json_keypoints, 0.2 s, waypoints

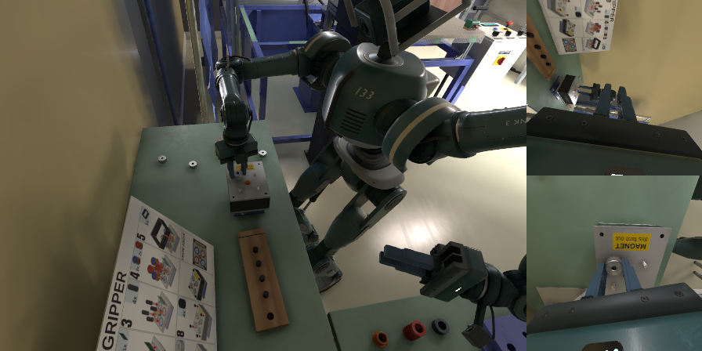R 432 -33 128, 0 1 -100, -100 -1 0, 29. L 314 407 301, 74 -67 0, -1 -1 100, 13. Base. Camera 620 505 728, -31 -61 -73, -91 41 4
{"right": {"points": [431.9, -34.2, 248.4, 456.2, -32.4, 128.4, 407.0, -32.7, 128.5]}, "left": {"points": [225.2, 488.0, 301.6, 313.7, 407.0, 317.9, 314.1, 407.5, 285.0]}, "base": [0.0, 0.0, 0.000]}

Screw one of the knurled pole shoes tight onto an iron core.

{"right": {"points": [432.4, -33.6, 247.9, 457.7, -32.1, 127.8, 405.5, -33.0, 128.1]}, "left": {"points": [226.2, 489.2, 300.9, 313.9, 407.1, 317.2, 314.2, 407.5, 284.3]}, "base": [-0.2, -0.2, 0.000]}
